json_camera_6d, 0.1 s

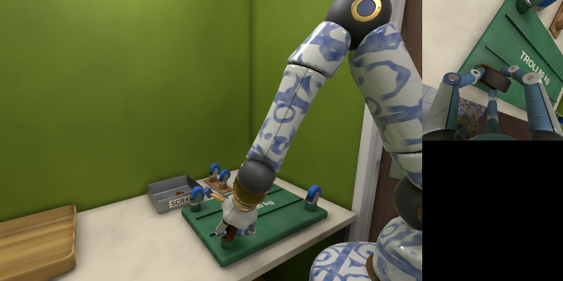R 56 246 632, -14 69 71, 81 -33 49, 32, tips 0 -23 147, 22 12 147, -21 12 147. Base. Camera 486, -4 -97 -25
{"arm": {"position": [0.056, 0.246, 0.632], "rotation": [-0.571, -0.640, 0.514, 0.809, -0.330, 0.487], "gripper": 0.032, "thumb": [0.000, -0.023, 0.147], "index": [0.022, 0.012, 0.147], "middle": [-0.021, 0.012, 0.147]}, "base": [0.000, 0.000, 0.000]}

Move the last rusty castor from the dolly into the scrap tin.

{"arm": {"position": [0.055, 0.238, 0.630], "rotation": [-0.570, -0.642, 0.513, 0.809, -0.330, 0.487], "gripper": 0.013, "thumb": [0.000, 0.011, 0.125], "index": [-0.019, -0.011, 0.113], "middle": [0.018, -0.011, 0.113]}, "base": [0.000, 0.000, 0.000]}
